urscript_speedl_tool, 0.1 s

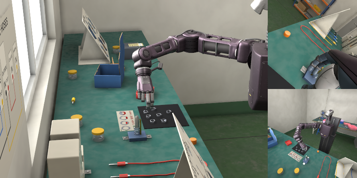R 46 709 1622, -2 100 1, 14 2 -99, 30, tips 12 18 104, 20 60 106, 5 60 105, -8 34 55, -18 33 50. Base. Camera 819, -1 37 93, 100 2 0

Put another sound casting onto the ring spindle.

speedl(in_tool([0.118, -0.224, 0.101, -0.02, 0.01, 0.43]), a=5)
rq_move(159)
set_thumb([0.000, 0.000, 0.000])
set_index([0.000, 0.000, 0.000])
set_middle([0.000, 0.000, 0.000])
set_ring([0.000, 0.000, 0.000])
set_little([0.000, 0.000, 0.000])
set_base([0.000, 0.000, 0.00])
